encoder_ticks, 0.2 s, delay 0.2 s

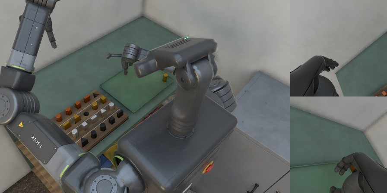R joints 47 41 -48 92 24 -89 71, 554 -310 95, 0 1 -100, 80 -60 0, 34, tips 15 22 124, 23 71 126, 6 72 125, -10 40 66, -22 40 59. L joints 97 10 -52 73 50 -107 46, 565 49 454, 0 0 -100, -100 0 0, 96, tips 15 12 123, 21 -106 124, 4 -106 125, -13 -107 122, -28 -104 102. Torso joints 369. Base. Camera -172 323 992, 44 -49 -75, -69 -72 7
2588,2511,1504,3100,2318,1036,2854,34,15,22,124,23,71,126,6,72,125,-10,40,66,-22,40,59,3148,2164,1461,2876,2616,830,2569,96,15,12,123,21,-106,124,4,-106,125,-13,-107,122,-28,-104,102,369,0,0,2048

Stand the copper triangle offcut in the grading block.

2623,2506,1527,2952,2296,1019,2919,34,15,22,124,23,71,126,6,72,126,-10,40,66,-21,40,59,3146,2164,1461,2878,2616,830,2570,96,15,12,123,21,-106,124,4,-106,125,-13,-107,122,-28,-104,102,370,0,0,2048
